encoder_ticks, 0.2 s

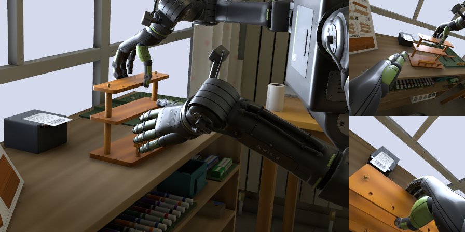R joints 87 40 -84 117 54 -103 97, 480 -164 183, -1 -2 -100, 89 -45 0, 62, tips 16 7 125, 21 84 125, 4 84 126, -13 84 122, -28 80 109. L joints -5 51 11 122 103 -72 21, 336 202 158, -34 -75 -57, -93 37 7, 30, tips 56 -104 74, 27 -144 97, 4 -154 102, -18 -145 98, -40 -123 85. Torso joints 384. Base. Camera 372 1247 469, 0 -97 -26, -100 -1 6
3043,2501,1095,3379,2658,873,3154,62,16,7,125,21,84,125,4,84,126,-13,84,122,-28,80,109,1992,2627,2174,3431,3215,1225,2288,30,56,-104,74,27,-144,97,4,-154,102,-18,-145,98,-40,-123,85,384,0,0,2048

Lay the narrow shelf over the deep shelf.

3042,2500,1095,3378,2658,873,3154,68,16,3,125,21,88,125,4,88,126,-13,88,122,-28,85,109,1992,2627,2174,3431,3215,1224,2288,30,56,-104,75,27,-144,97,4,-154,102,-18,-145,97,-40,-124,84,384,0,0,2048
